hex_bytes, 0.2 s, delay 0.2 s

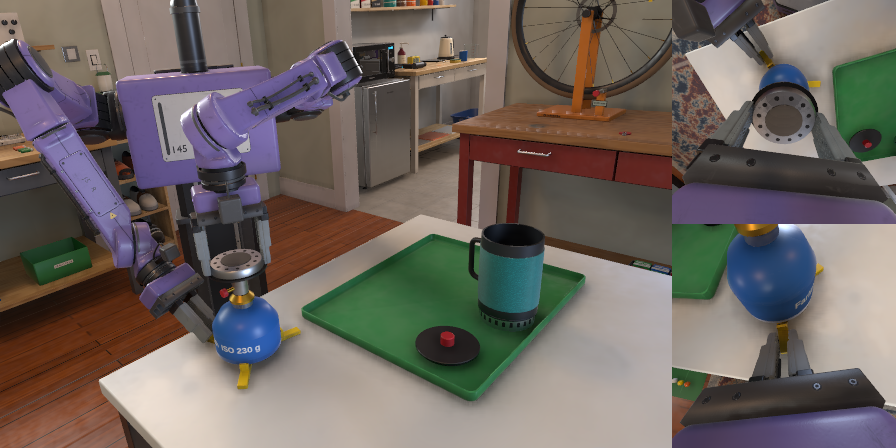R -253 485 739, 65 67 -35, -47 0 -88, 15. L -177 332 698, 0 100 0, 94 0 34, 82. Camera 506, -2 37 93, 100 6 0

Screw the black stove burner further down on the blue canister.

800800800800800800DE57F580A8568008008003BA
